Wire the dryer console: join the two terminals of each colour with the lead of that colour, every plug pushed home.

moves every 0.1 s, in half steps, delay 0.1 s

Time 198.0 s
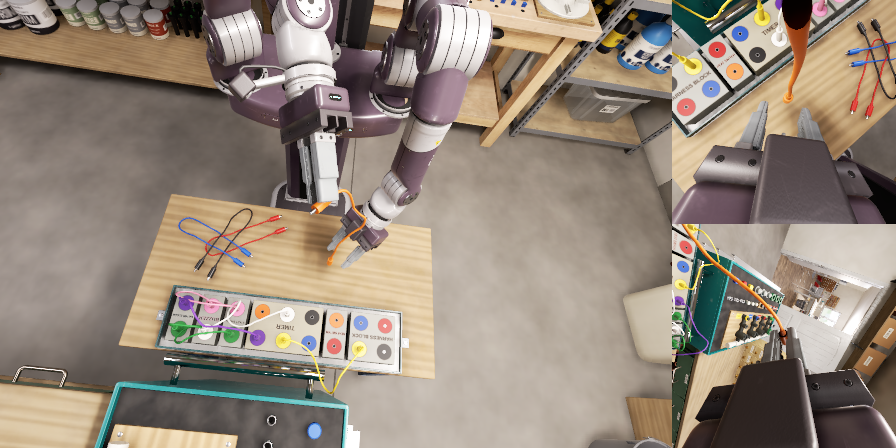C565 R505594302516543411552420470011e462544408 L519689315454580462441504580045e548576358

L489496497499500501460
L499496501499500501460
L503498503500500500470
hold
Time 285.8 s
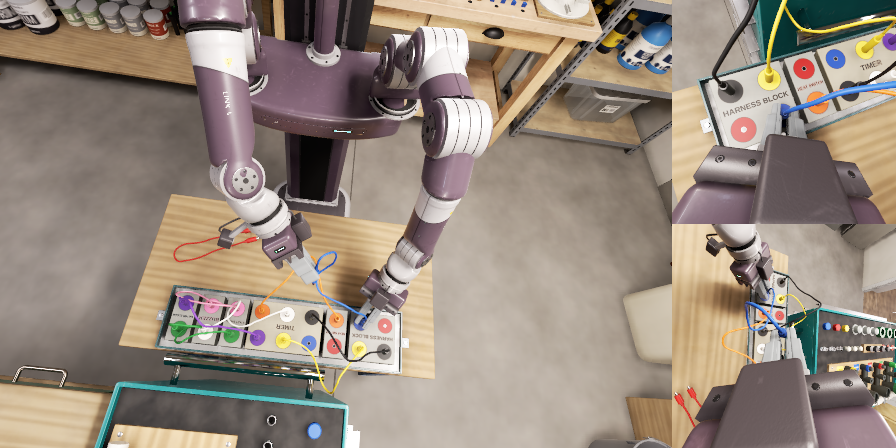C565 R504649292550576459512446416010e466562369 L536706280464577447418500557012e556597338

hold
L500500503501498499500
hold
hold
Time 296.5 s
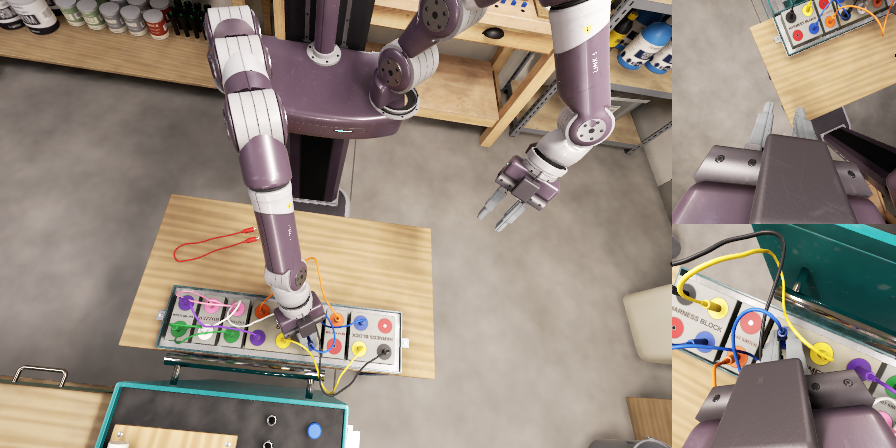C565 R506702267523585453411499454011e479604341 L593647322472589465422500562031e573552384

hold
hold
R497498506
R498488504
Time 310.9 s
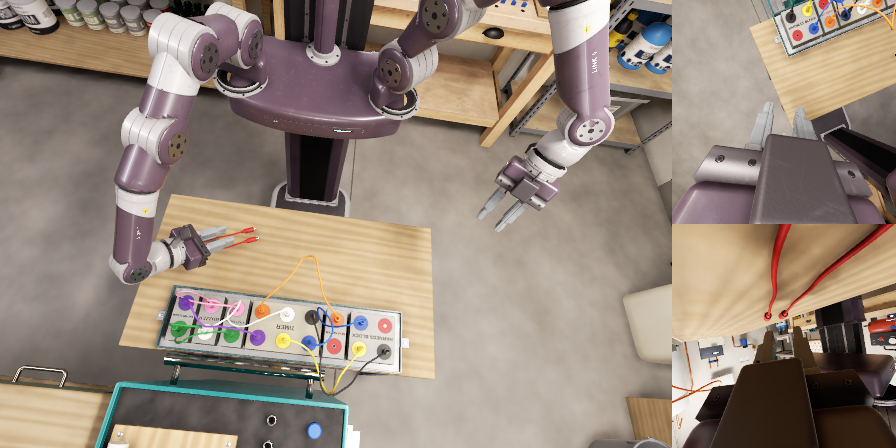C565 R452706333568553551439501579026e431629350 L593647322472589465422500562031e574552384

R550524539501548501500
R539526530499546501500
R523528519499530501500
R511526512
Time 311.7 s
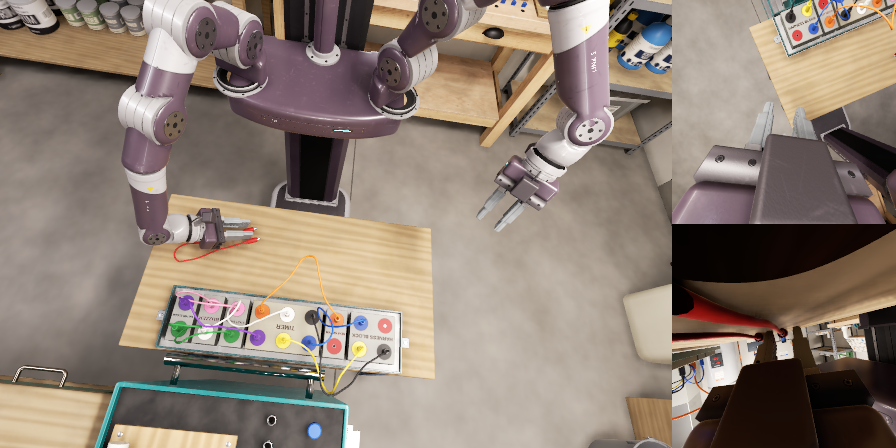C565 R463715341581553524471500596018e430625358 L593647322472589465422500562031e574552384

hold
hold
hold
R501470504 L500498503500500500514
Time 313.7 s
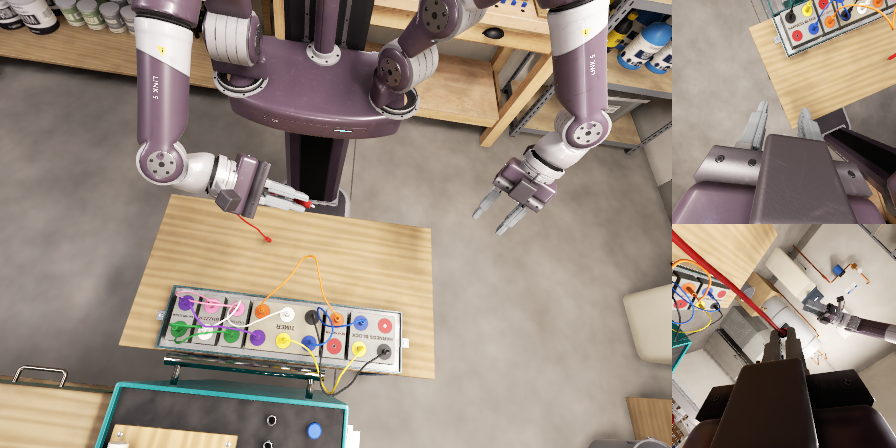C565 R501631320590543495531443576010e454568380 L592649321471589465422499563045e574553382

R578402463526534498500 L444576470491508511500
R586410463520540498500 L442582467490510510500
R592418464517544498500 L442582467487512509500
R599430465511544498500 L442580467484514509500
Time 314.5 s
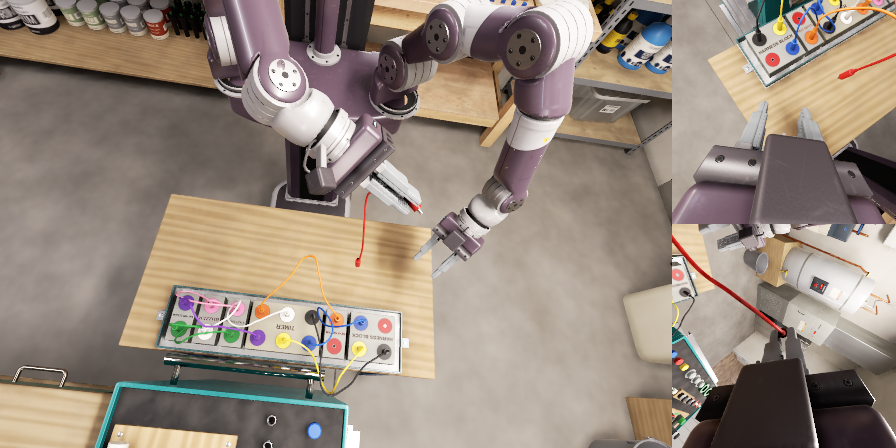C565 R539598305582544463556425534010e468557389 L569682308454579460433499574045e581573357

L490506498
hold
hold
hold
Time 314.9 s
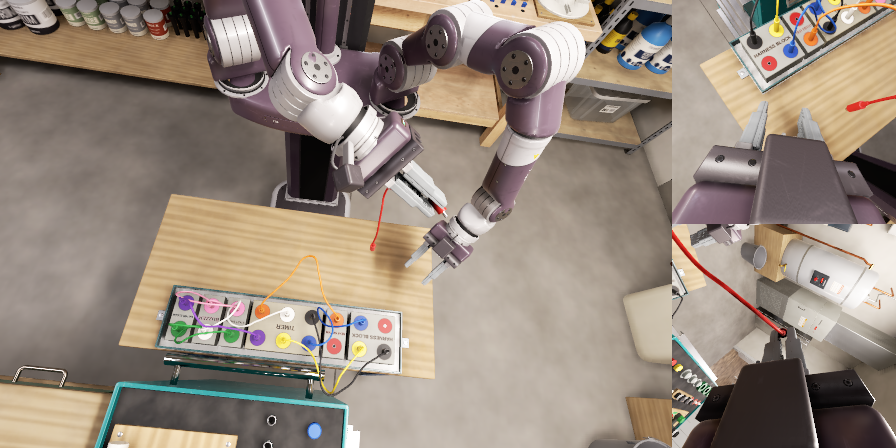C565 R545596304581544461557424533010e470557388 L566686306453578459434500575045e581577355

hold
R500500500 L500498500
L500498500
R497498503
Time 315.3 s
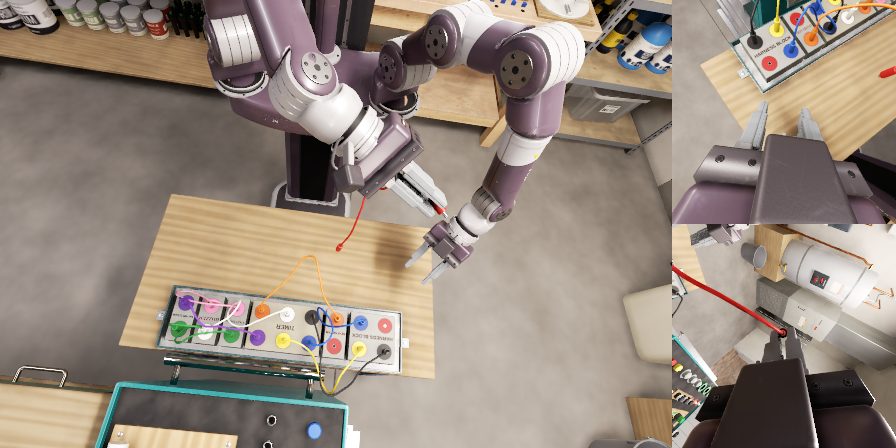C565 R545596303581544461557425533010e470558388 L566686306453578459434500575045e581577355

hold
hold
hold
hold
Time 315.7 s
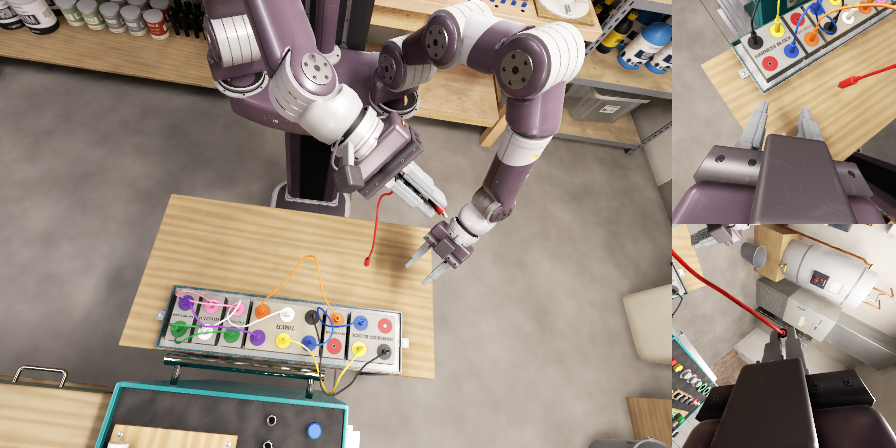C565 R545596303581544461557425533010e470558388 L566686306453578458434500575045e581577354

hold
hold
hold
hold
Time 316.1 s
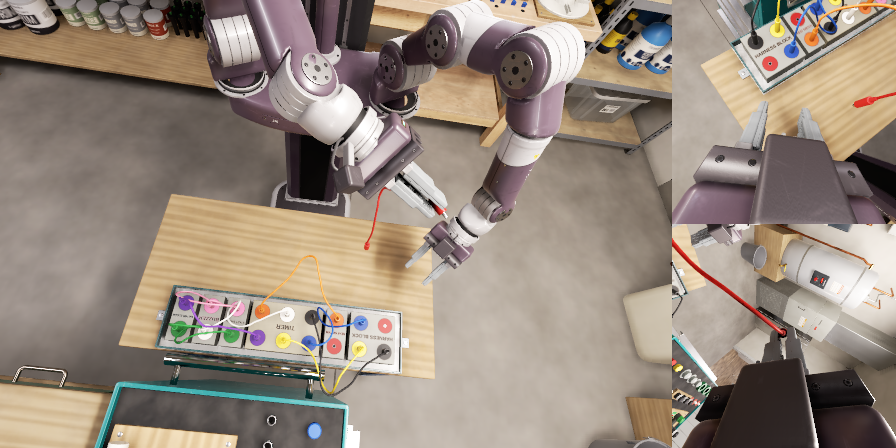C565 R545596303581544461557425533010e470558388 L566686306453578458434500575045e581577354

hold
hold
hold
hold
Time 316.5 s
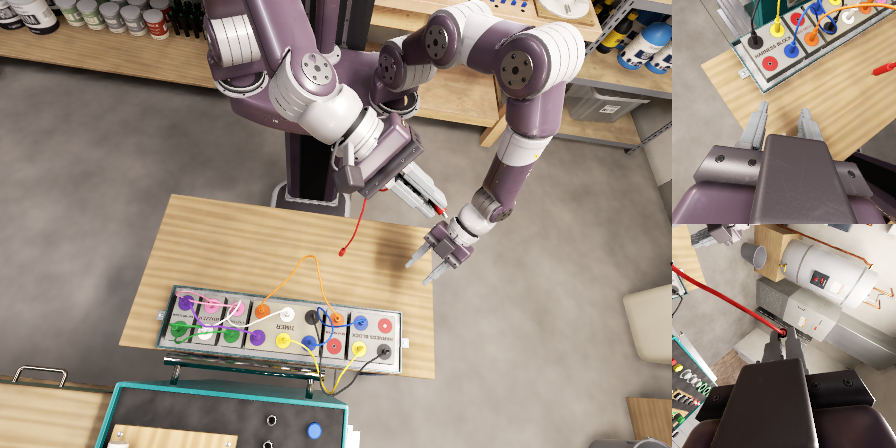C565 R545596303581544461557425533010e470558388 L566686306453578458434500575045e581577354

hold
hold
hold
hold
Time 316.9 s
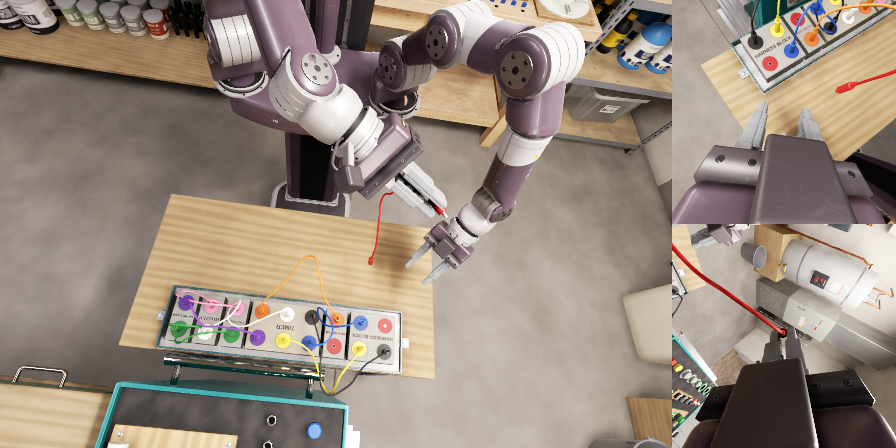C565 R545596303581544461557425533010e470558388 L566686306453578458434500575045e581577354

hold
hold
hold
hold
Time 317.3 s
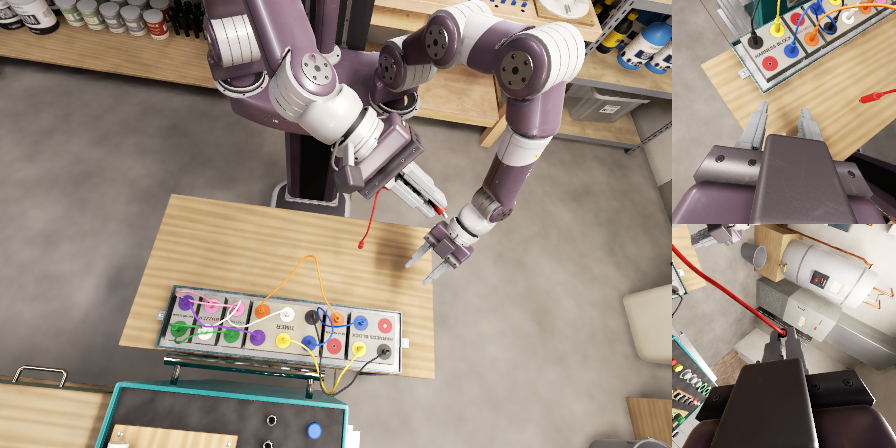C565 R545596303581544461557425533010e470558388 L566686306453578458434500575045e581577354

hold
hold
hold
hold
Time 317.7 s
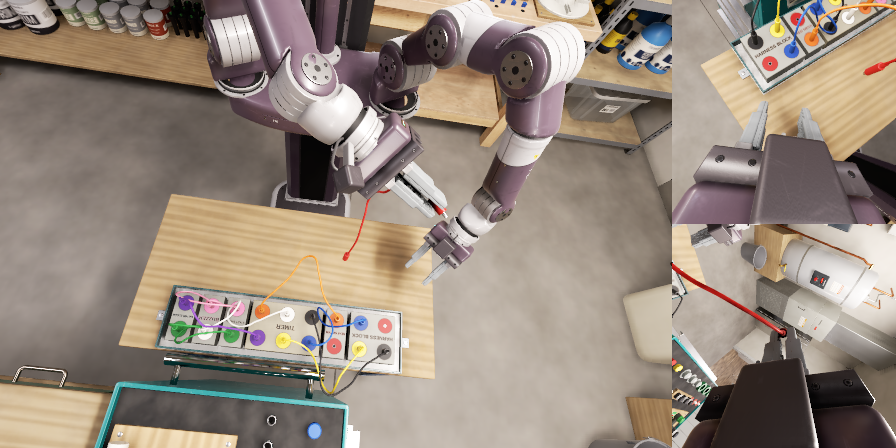C565 R545596303581544461557425533010e470558388 L566686306453578458434500575045e581577354

hold
hold
hold
hold
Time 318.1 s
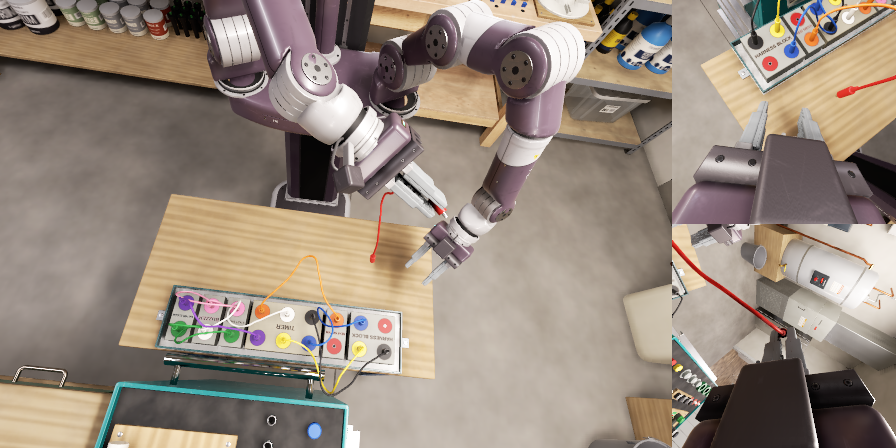C565 R545596303581544461557425533010e470558388 L566686306453578458434500575045e581577354

hold
hold
hold
hold
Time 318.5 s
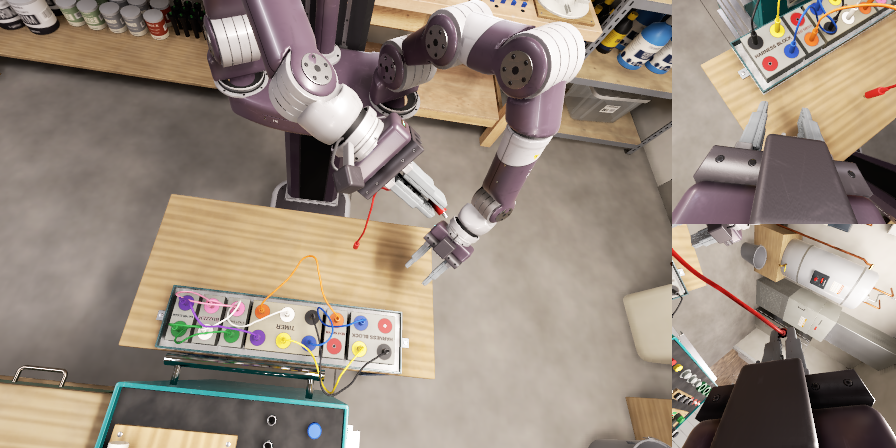C565 R545596303581544461557425533010e470558388 L566686306453578458434500575045e581577354

hold
hold
hold
hold
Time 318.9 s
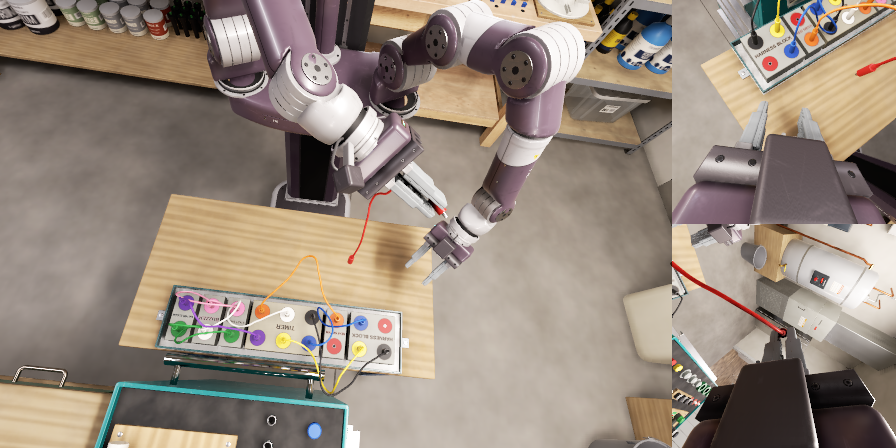C565 R545596303581544461557425533010e470558388 L566686306453578458434500575045e581577354

hold
hold
hold
hold
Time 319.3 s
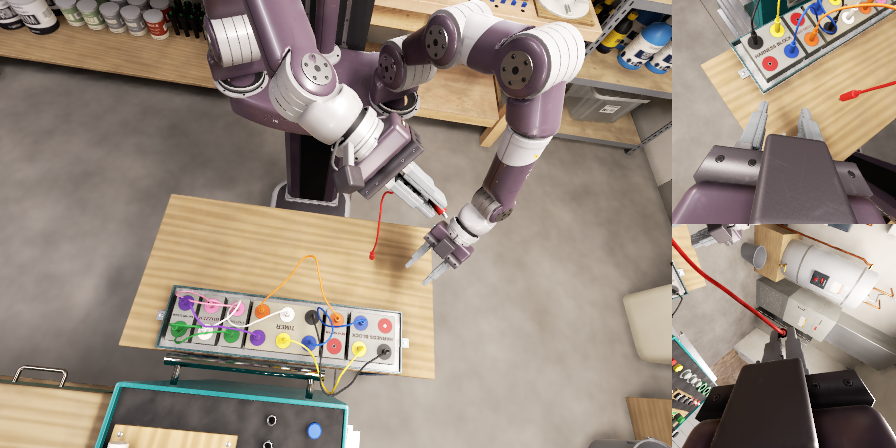C565 R545596303581544461557425533010e470558388 L566686306453578458434500575045e581577354

hold
hold
hold
hold
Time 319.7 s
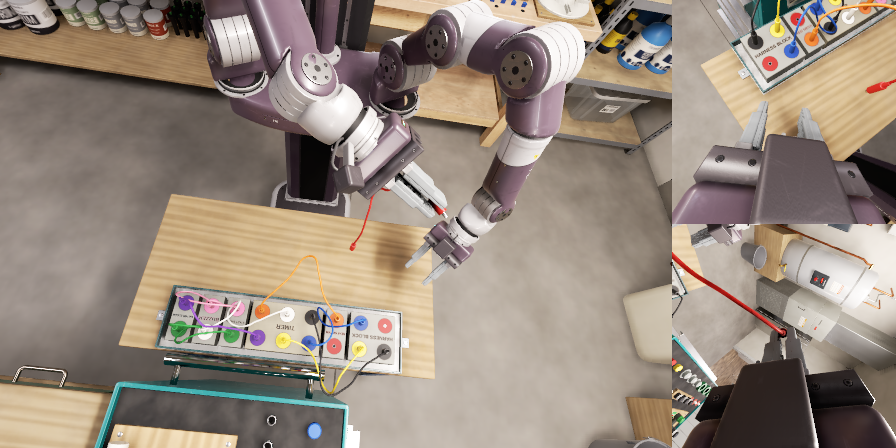C565 R545596303581544461557425533010e470558388 L566686306453578458434500575045e581577354

hold
hold
hold
hold
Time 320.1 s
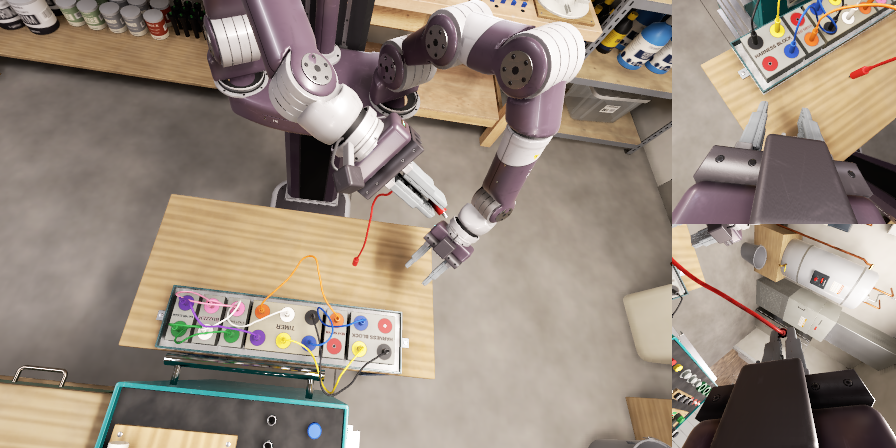C565 R545596303581544461557425533010e470558388 L566686306453578458434500575045e581577354

hold
hold
hold
hold
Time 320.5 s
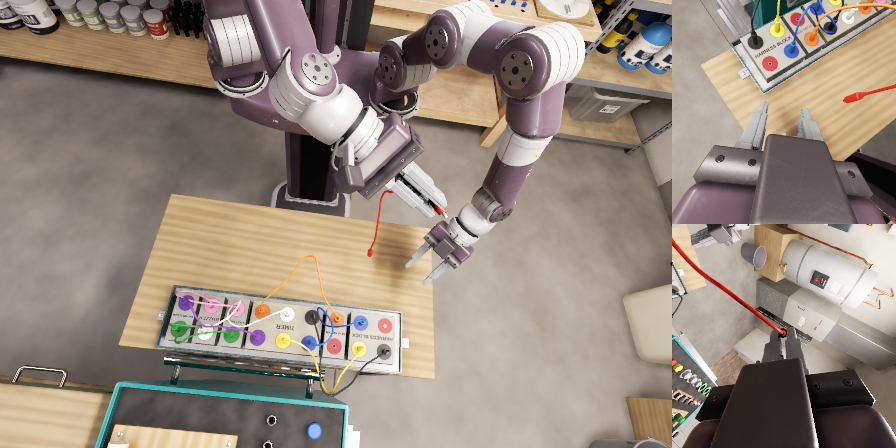C565 R545596303581544461557425533010e470558388 L566686306453578458434500575045e581577354

hold
hold
hold
hold
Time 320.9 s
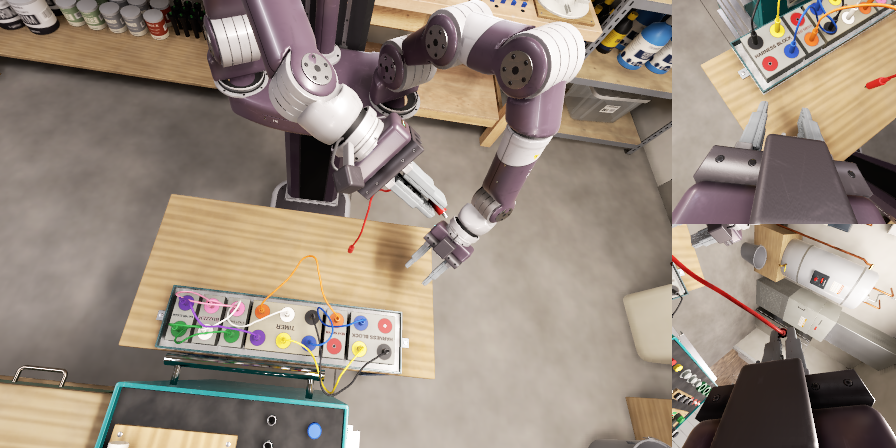C565 R545596303581544461557425533010e470558388 L566686306453578458434500575045e581577354

hold
hold
hold
hold
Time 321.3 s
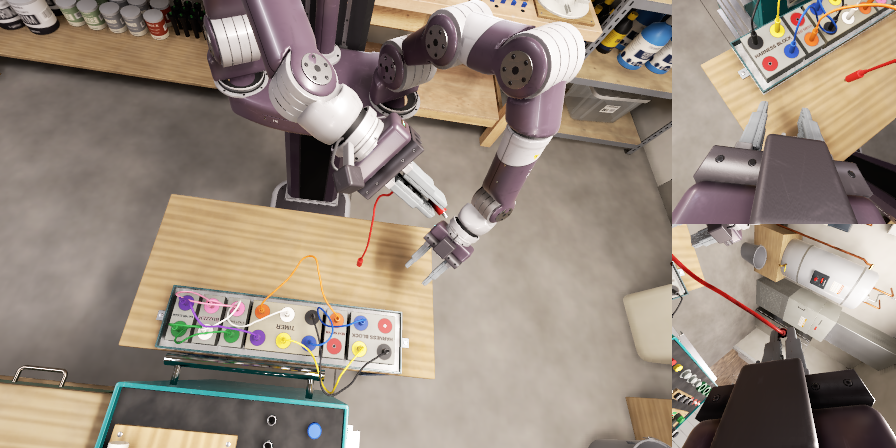C565 R545596303581544461557425533010e470558388 L566686306453578458434500575045e581577354

hold
hold
hold
hold
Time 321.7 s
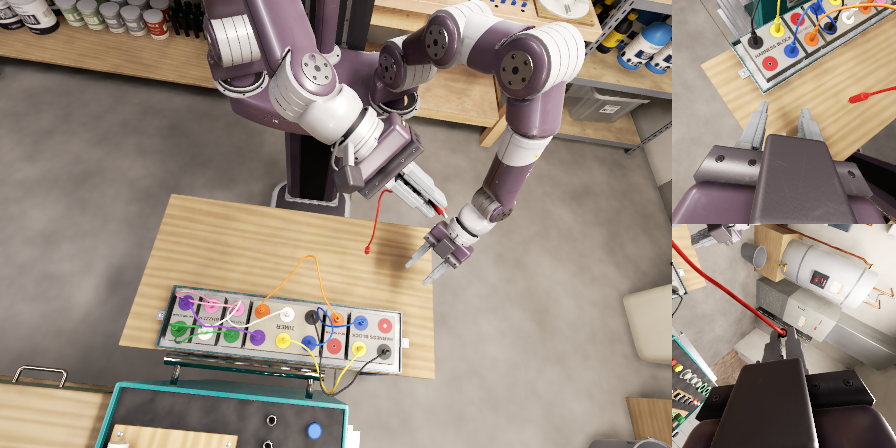C565 R545596303581544461557425533010e470558388 L566686306453578458434500575045e581577354

hold
hold
hold
hold
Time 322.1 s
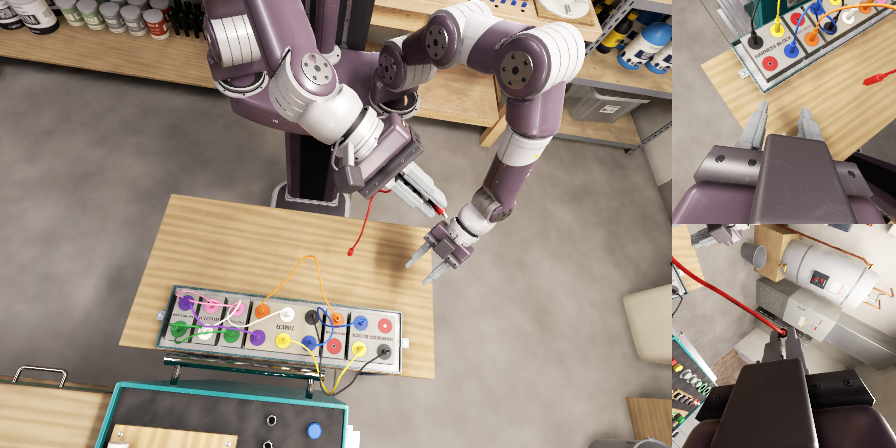C565 R545596303581544461557425533010e470558388 L566686306453578458434500575045e581577354

hold
hold
hold
hold
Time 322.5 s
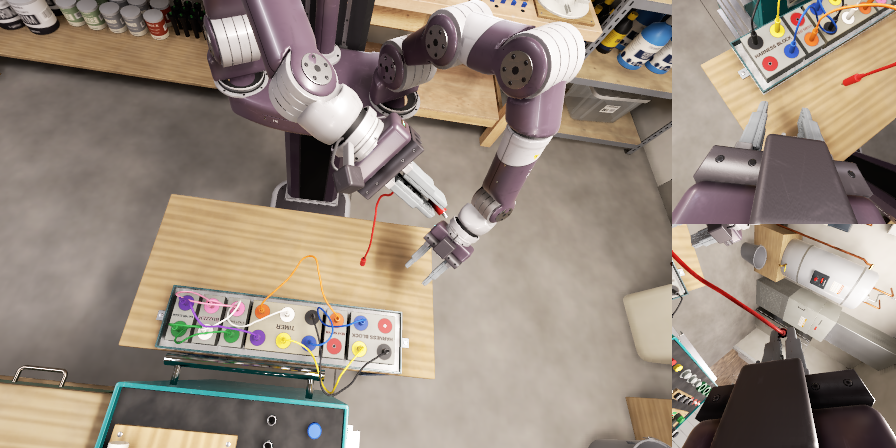C565 R545596303581544461557425533010e470558388 L566686306453578458434500575045e581577354

hold
hold
hold
hold
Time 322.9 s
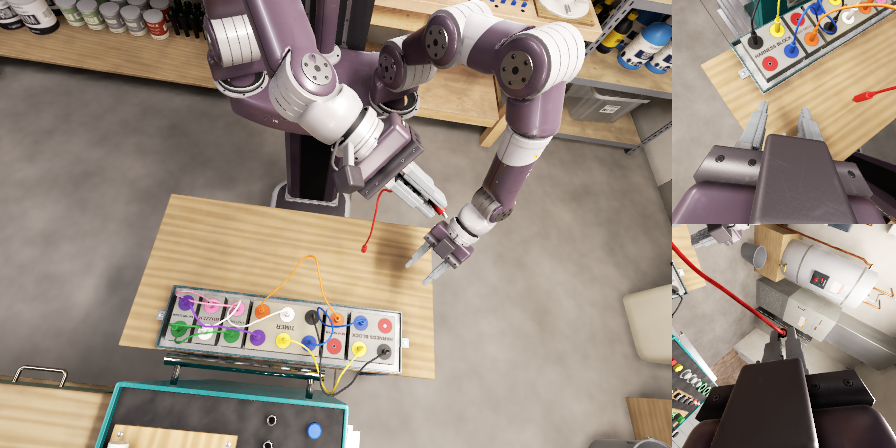C565 R545596303581544461557425533010e470558388 L566686306453578458434500575045e581577354

hold
hold
hold
hold
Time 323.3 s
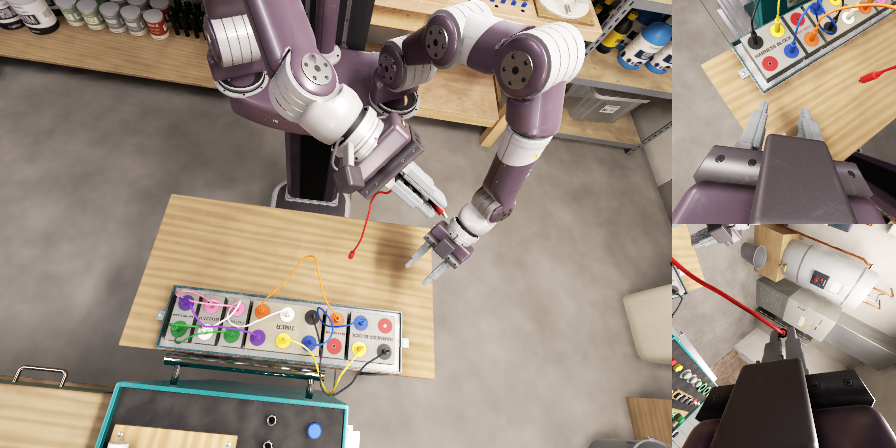C565 R545596303581544461557425533010e470558388 L566686306453578458434500575045e581577354

hold
hold
hold
hold
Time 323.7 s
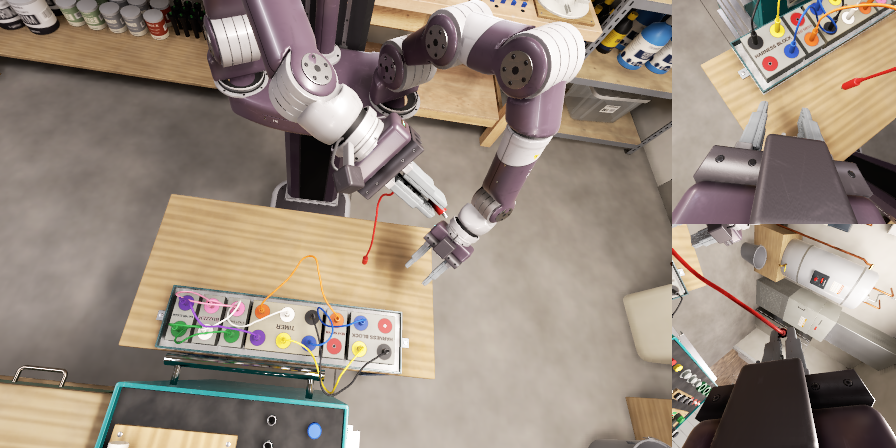C565 R545596303581544461557425533010e470558388 L566686306453578458434500575045e581577354

hold
hold
hold
hold
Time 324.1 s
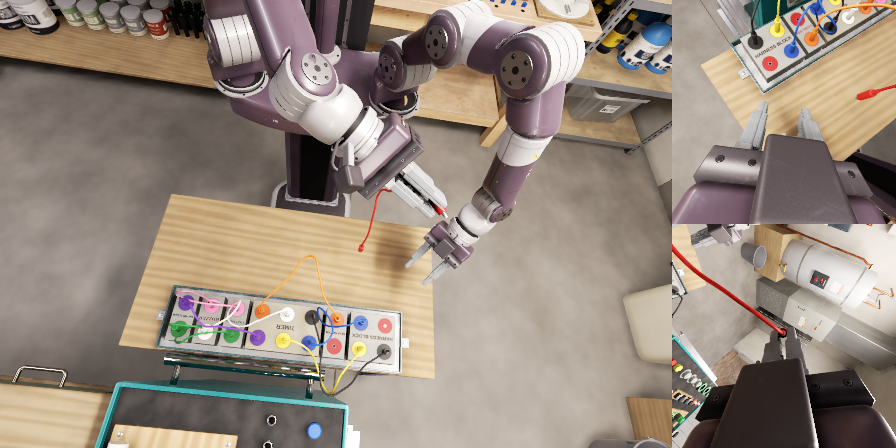C565 R545596303581544461557425533010e470558388 L566686306453578458434500575045e581577354

hold
hold
hold
hold
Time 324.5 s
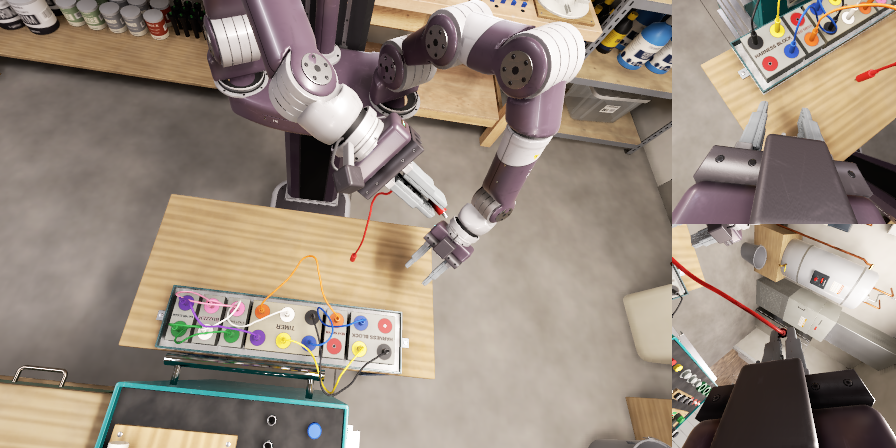C565 R545596303581544461557425533010e470558388 L566686306453578458434500575045e581577354

hold
hold
hold
hold
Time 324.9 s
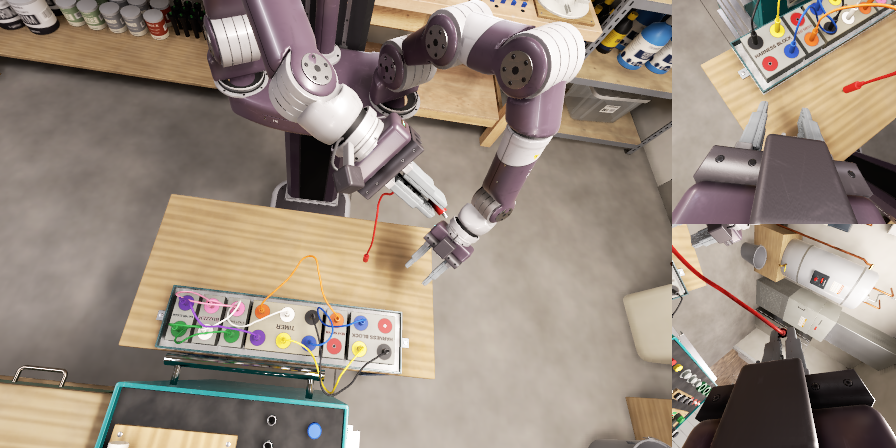C565 R545596303581544461557425533010e470558388 L566686306453578458434500575045e581577354

hold
hold
hold
hold
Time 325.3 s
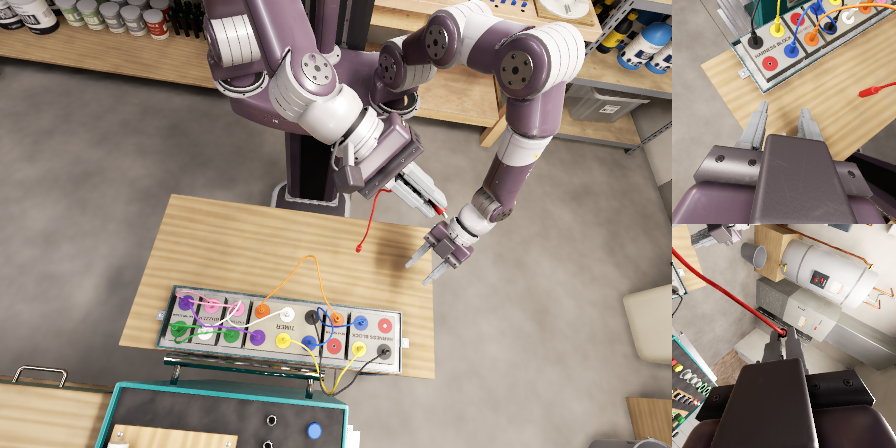C565 R545596303581544461557425533010e470558388 L566686306453578458434500575045e581577354

hold
hold
hold
hold
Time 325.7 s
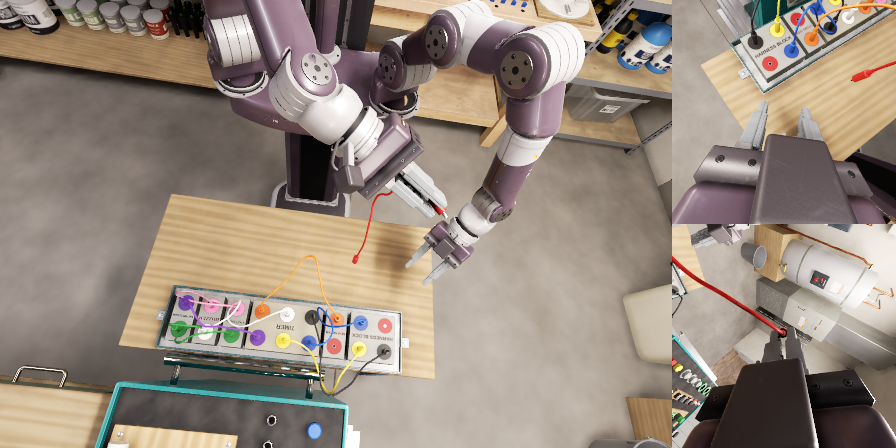C565 R545596303581544461557425533010e470558388 L566686306453578458434500575045e581577354

hold
hold
hold
hold
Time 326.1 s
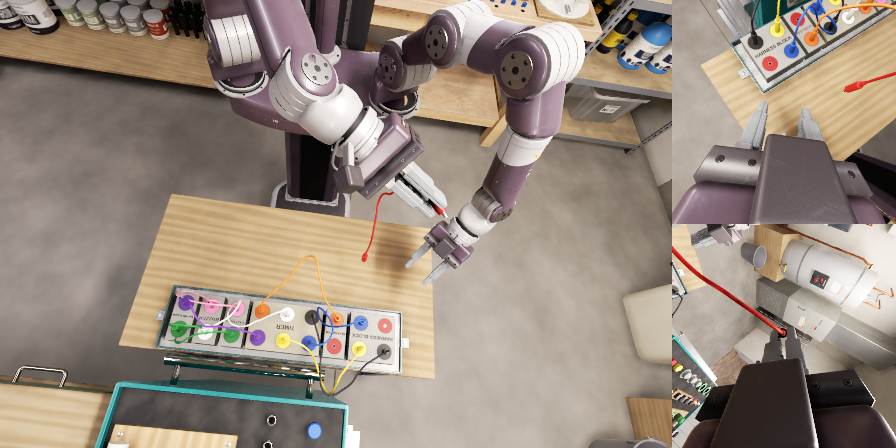C565 R545596303581544461557425533010e470558388 L566686306453578458434500575045e581577354

hold
hold
hold
hold
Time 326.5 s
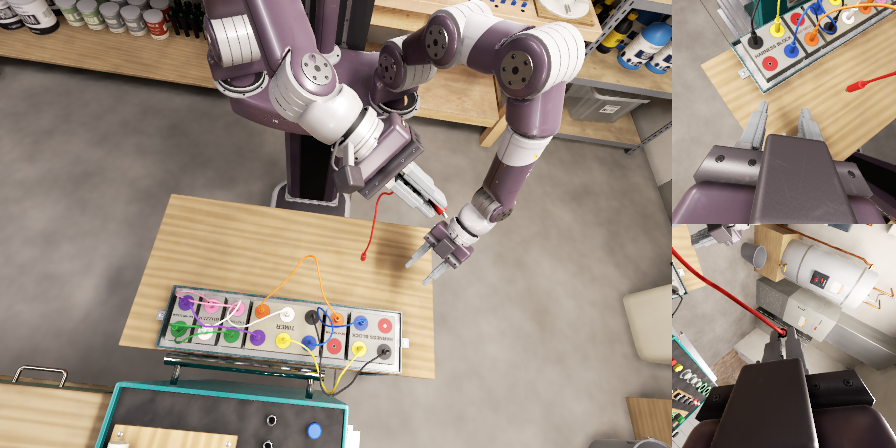C565 R545596303581544461557425533010e470558388 L566686306453578458434500575045e581577354

hold
hold
hold
hold
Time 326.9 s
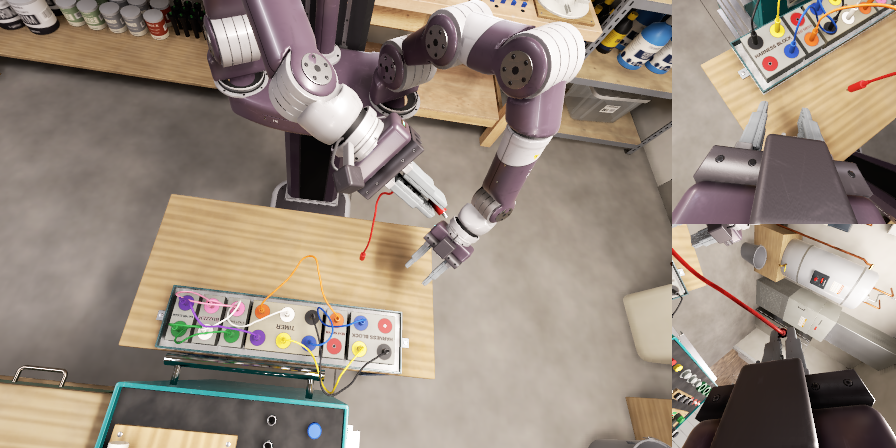C565 R545596303581544461557425533010e470558388 L566686306453578458434500575045e581577354

hold
hold
L472500526500502497500
L443504550497504494500
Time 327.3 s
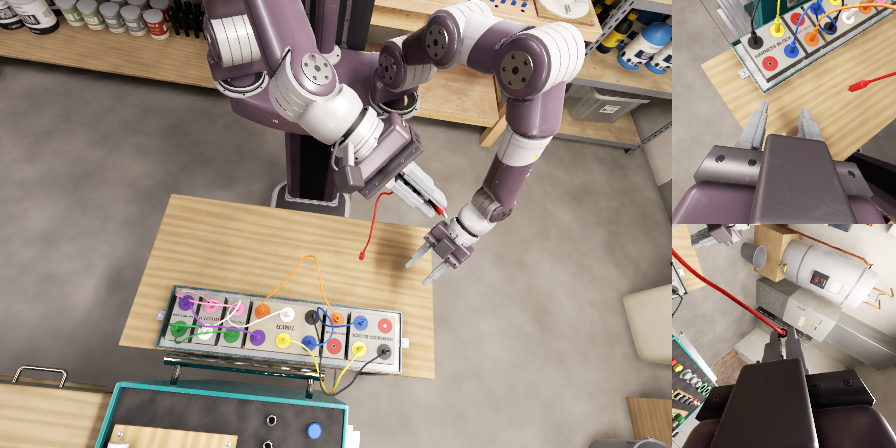C565 R545596303581544461557425533010e470558388 L566686306453578458434500575045e581577354

L414506563496506493500
L394508563497508494500
L399508542497510494500
L417506520497510494500
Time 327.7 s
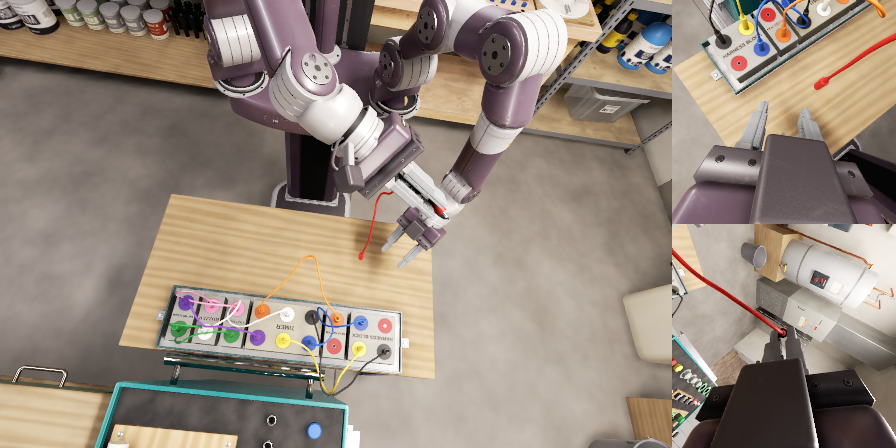C565 R545596303581544461557425533010e470558388 L550688317455579459437504577045e571574357

L453502505
L483498502
hold
hold
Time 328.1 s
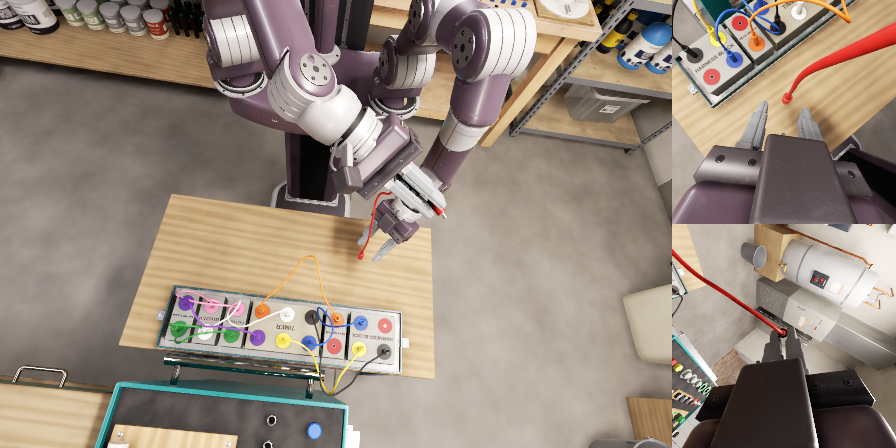C565 R545596303581544461557424533010e470558387 L538689320456580460440507580045e562574356

hold
hold
hold
L481502488
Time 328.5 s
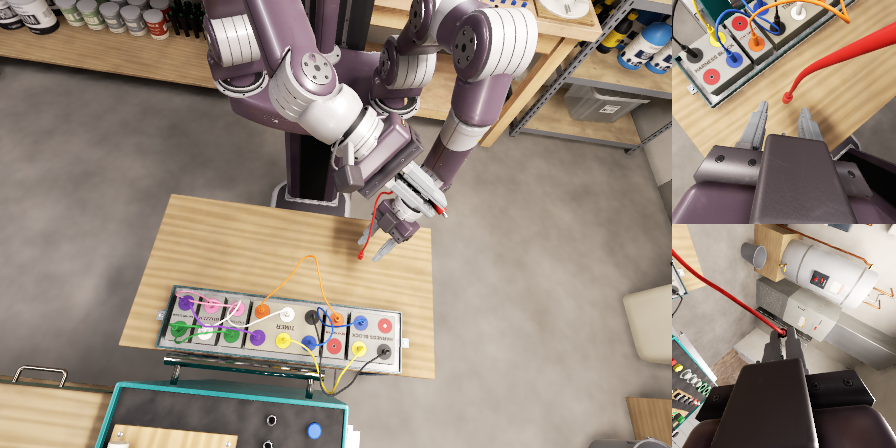C565 R545596303581544461557425533010e470558387 L539689320455580460440507580045e562574356

L465504480
L474502486
L489498497500500500460
L499498501499500501460
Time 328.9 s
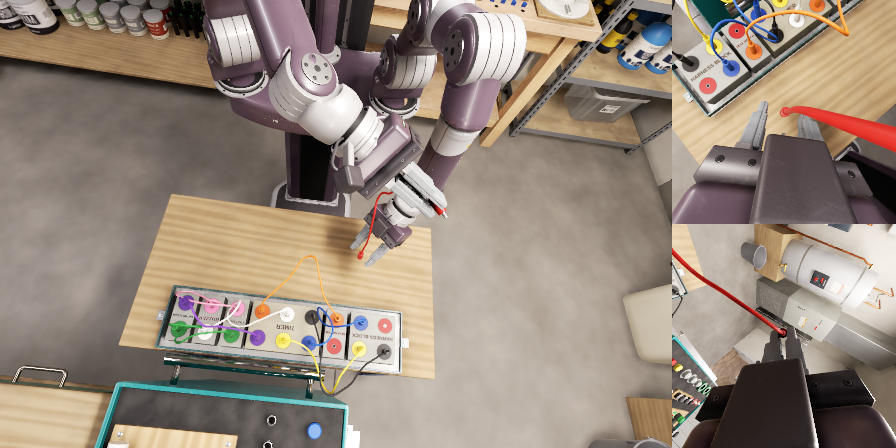C565 R545596303581544461557425533010e470558387 L534690317456580460440507580045e558575355

L500498503499500501461
L500498503500500500500
R496502501 L499492501
R487518498504502499500 L499462501500498500500
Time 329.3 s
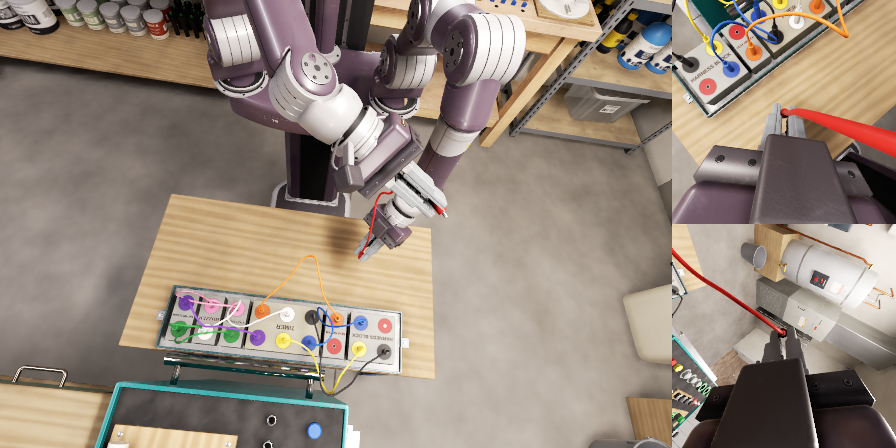C565 R545596303581544461557425533010e470558388 L534690317455580460440507580011e559575354

R476540498511504498500 L501428499497492503500
R466558496527512497500 L508398488496482507500
R461570493543520496500 L517384468494474508500
R459576491560530496500 L532404435493470507500
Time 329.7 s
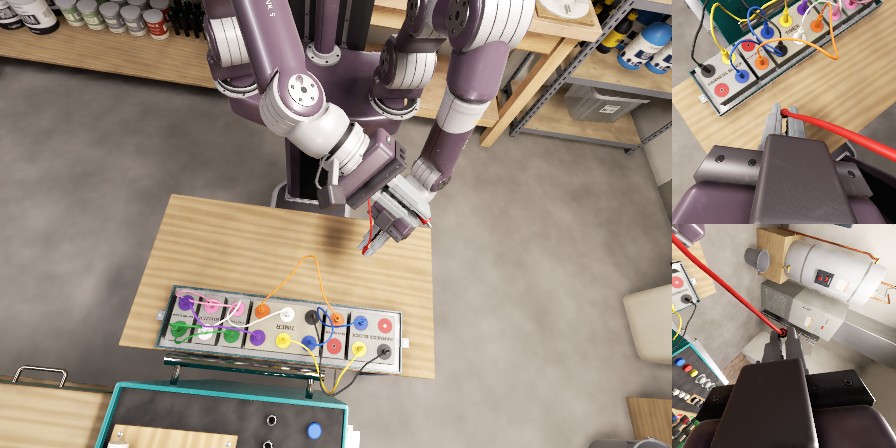C565 R541604302580546462557421522010e469559386 L535676315456578455434507575011e558565364

R461578490568536497500 L546434400491470505500
R464578487568540500500 L554472382491470503500
R464578487565540502500 L555508380494472500500
R462578489558542503500 L547552398504474499500
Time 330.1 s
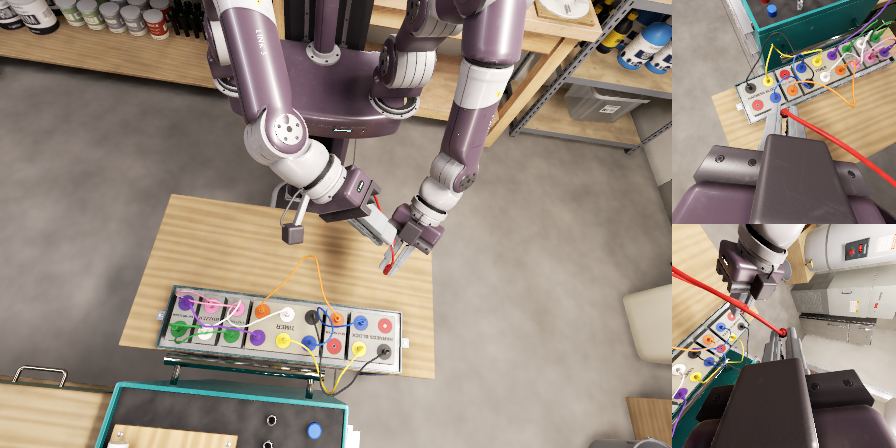C565 R532621300573560468553420470010e470561378 L543662296464574443420507559011e559560366

R464576487551546505500 L535588426513476499500
R465576483545548504500 L521612455517478501500
R467574479538548503500 L509624481520482501500
R473562476528542501500 L502614496514490500500
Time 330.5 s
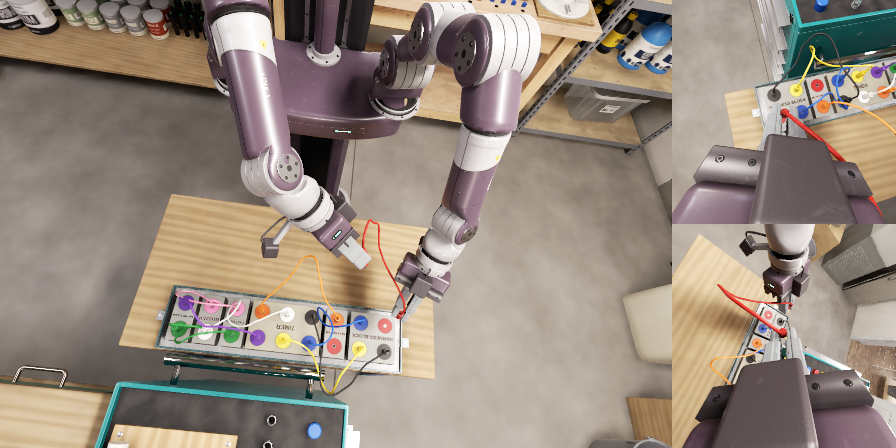C565 R525639296562573473536443426010e471565370 L551679279474579444411503545011e561575349

R480548478520534501500 L500588503
R489524488510520502500 L500548506
R497504500503506500500 L498514507
L497500506
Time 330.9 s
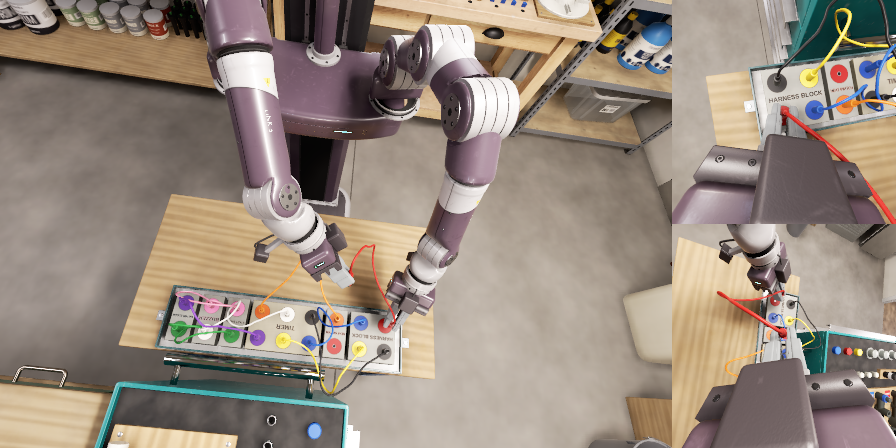C565 R521650290555578471516456412010e472569365 L551698278476582448409500541011e561589340

R497498503
hold
hold
R500498503
